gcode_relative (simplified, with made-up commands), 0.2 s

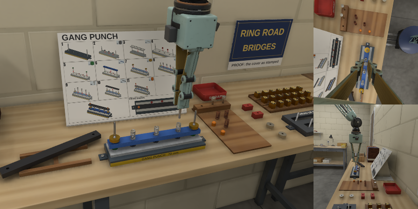R 796 303 157, 0 0 -100, -100 0 0, 14. Camera 142 645 533, 81 -33 -48, -35 -94 6

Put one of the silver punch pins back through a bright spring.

G91 G1 X-0.2 Y-0.1 Z-15.0 A0.0 B0.0 C0.0 S0.0
